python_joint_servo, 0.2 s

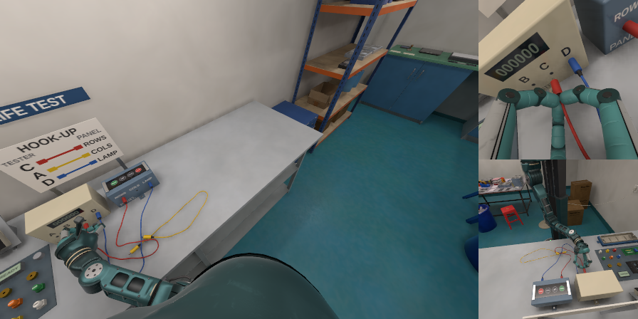R joints -88 21 78 107 19 48, 210 620 52, 51 66 -54, 7 -67 -74, 2, tips 0 -7 135, 10 6 138, -7 4 136. Torso joints 588. Base. Camera 108 15 682, 66 12 -74, 18 -98 0
arm.servo_j([-1.532, 0.370, 1.366, 1.868, 0.330, 0.835])
arm.gripper.move(0.002)
arm.move_thumb(0.000, -0.007, 0.135)
arm.move_index(0.010, 0.006, 0.138)
arm.move_middle(-0.007, 0.004, 0.136)
torso.move(0.588)
base.move(0.000, 0.000, 0.000)

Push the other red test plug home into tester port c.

arm.servo_j([-1.532, 0.385, 1.329, 1.773, 0.330, 0.931])
arm.gripper.move(0.000)
arm.move_thumb(0.000, -0.005, 0.134)
arm.move_index(0.000, 0.000, 0.130)
arm.move_middle(-0.001, 0.000, 0.131)
